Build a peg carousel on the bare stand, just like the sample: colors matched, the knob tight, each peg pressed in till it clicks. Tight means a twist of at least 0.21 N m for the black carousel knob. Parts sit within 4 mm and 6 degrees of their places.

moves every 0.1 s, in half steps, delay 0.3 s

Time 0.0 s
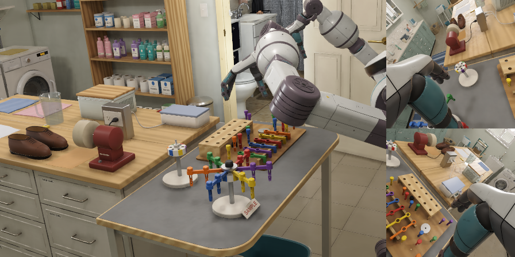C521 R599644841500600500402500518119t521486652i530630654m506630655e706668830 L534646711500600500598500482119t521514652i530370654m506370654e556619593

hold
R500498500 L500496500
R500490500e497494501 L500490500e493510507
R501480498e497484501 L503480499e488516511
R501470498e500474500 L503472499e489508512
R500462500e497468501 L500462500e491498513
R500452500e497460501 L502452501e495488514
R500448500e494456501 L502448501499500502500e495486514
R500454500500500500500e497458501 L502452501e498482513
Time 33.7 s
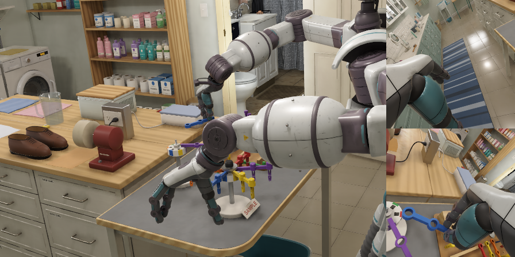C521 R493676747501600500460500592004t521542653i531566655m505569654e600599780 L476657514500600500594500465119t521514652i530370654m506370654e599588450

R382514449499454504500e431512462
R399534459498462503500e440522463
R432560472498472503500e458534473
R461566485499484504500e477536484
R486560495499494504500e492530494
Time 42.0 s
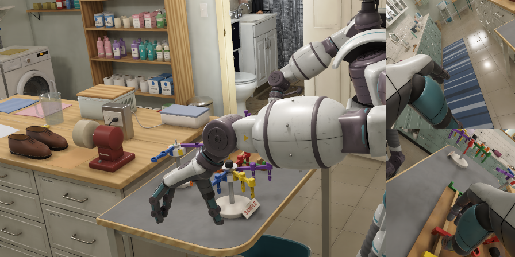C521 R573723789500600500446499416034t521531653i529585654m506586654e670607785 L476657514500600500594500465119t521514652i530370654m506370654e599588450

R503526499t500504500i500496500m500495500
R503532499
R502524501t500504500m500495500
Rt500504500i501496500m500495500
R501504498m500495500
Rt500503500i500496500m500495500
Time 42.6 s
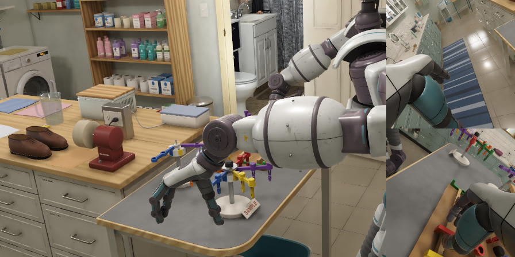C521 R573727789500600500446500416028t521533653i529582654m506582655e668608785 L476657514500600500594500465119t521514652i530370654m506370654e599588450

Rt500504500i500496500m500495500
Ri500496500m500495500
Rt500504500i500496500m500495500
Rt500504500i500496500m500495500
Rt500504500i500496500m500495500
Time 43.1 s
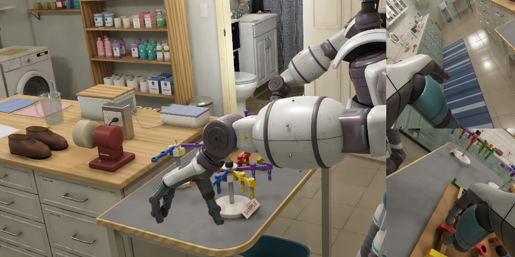C521 R573729789500600500446500416017t522538653i530577654m506574655e668609785 L476657514500600500594500465119t521514652i530370654m506370654e599588450

R500500500t499501500i500496500m500499500
R500498500t499499500i500495500
R500488500t500509497i500496498m500496498
R499472502t502519494i499492496m500493497
R497450501t503526491i499488495m501490496
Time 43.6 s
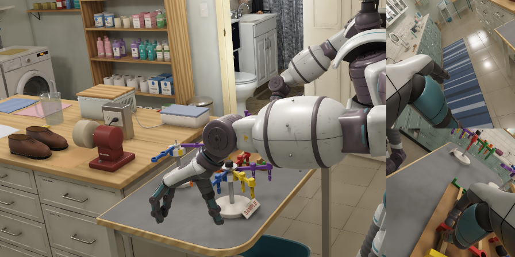C521 R573729789500600500446500416007t522542653i530572655m506568655e668609785 L476657514500600500594500465119t521514652i530370654m506370654e599588450

R492432497501504498500i499487495m501491496
R470426487501514498500
R445434474500524500500m500490495
R413448461500536500500
R391456454500544500500
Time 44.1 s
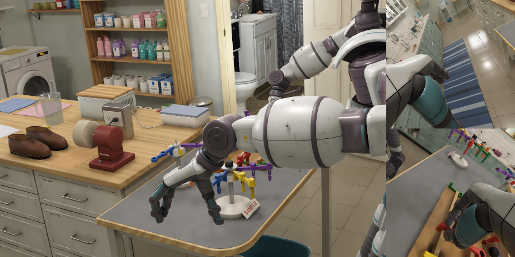C521 R572720789500600500445500416004t522545653i529570654m506568655e672606784 L476657514500600500594500465119t521514652i530370654m506370654e599588450

R378462447500550500500e459496510
R378462447501552503500e450490512
R384462449501550503500
R395466451501546503500
R399466456501544503500
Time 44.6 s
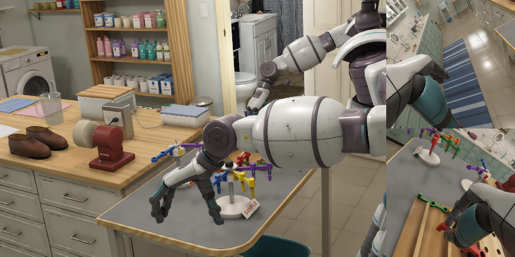C521 R551706780502600500421501438004t522545653i529570654m505567655e668605785 L476657514500600500594500465119t521514652i530370654m506370654e599588450

R400470458501542503500
R400470458502542501500
R398470454502544501500e420508503
R394468453503546502500e415524499
R389468450502548501500
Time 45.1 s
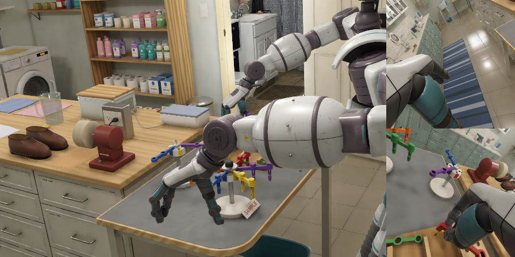C521 R523698768501600499403501475004t522545653i529570654m505567655e652603788 L476657514500600500594500465119t521514652i530370654m506370654e599588450

R382466449502550501500
R376462448503552502500
R377464446503552502500
R386472447502548501500e361502465
R400486455503544499500e372502460
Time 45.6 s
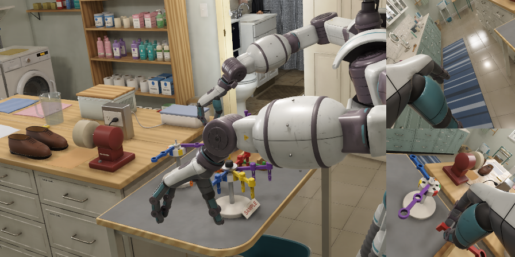C521 R496689756501600499401501515004t522545653i529570654m505567655e627606787 L476657514500600500594500465119t521514652i530370654m506370654e599588450

R428508470504532501500e403508464
R457530482504520501500e441518473
R483542496e471520485
R496536499e489516492
R502522501500500500500
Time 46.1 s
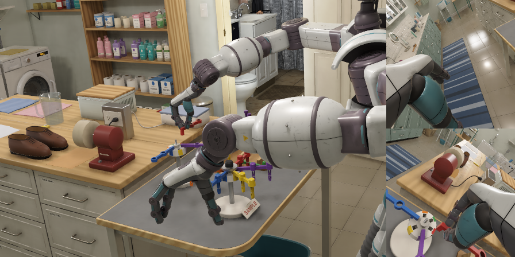C521 R469684744500600499414501552004t522545653i529570654m505567655e595607778 L475658514500600500594500465119t521514652i530370654m506370654e599588450

hold
Rt501522492
R500502500
hold
hold
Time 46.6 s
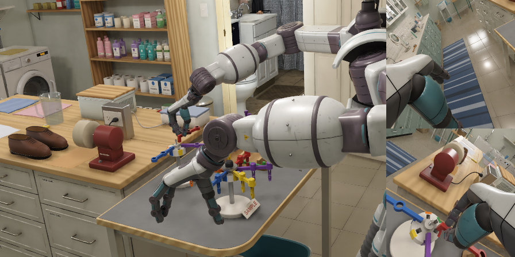C521 R467690743500600500416500555004t522545653i529570654m505567655e592610776 L476657514500600500594500465119t521514652i530370654m506370654e599588450

hold
R500502500503498499500
R499506497503496499500
R499510497504494498500
R498510499503494495500
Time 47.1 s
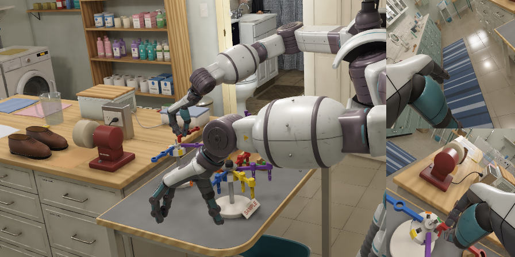C521 R467691743500600500416500555004t522545653i529570654m505567655e592611776 L476657514500600500594500465119t521514652i530370654m506370654e599588450

R498510499502494497500
R500510500
R502512501
R500512500
R500512500
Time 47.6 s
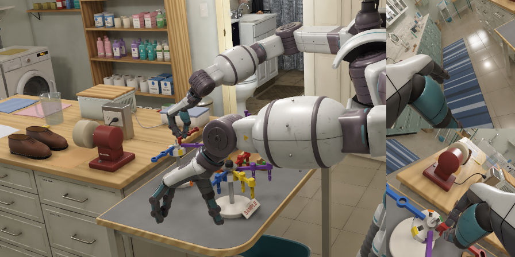C521 R467693743502600503414500551004t522545653i529570654m505567655e590611776 L476657514500600500594500465119t521514652i530370654m506370654e599588450

R500512500501500498500
R500510500
R500510500
R500510500
R500510500
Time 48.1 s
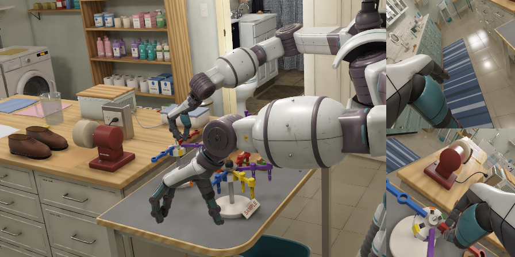C521 R467696743503600503414501551004t522545653i529570654m505567655e590612775 L476657514500600500594500465119t521514652i530370654m506370654e599588450

R500508500
R500506500
hold
hold
R500504500t500514495i500492497m501494497
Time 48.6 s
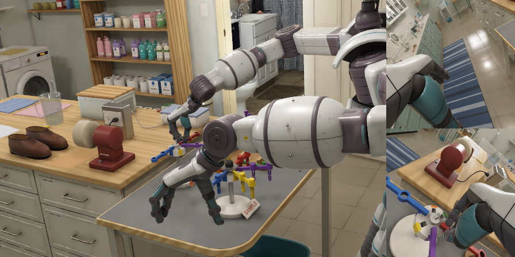C521 R467698743503600503414501551004t522545653i529570654m505567655e590614775 L476657514500600500594500465119t521514652i530370654m506370654e599588450

R500506500t500502500i500499500m500499500
Rt500499500i500501500m500501500
hold
Rt500500499i500501500m500501500
Rt500500499i500502500m500501500
R500504500500500500500t500497500i500505501m500504500
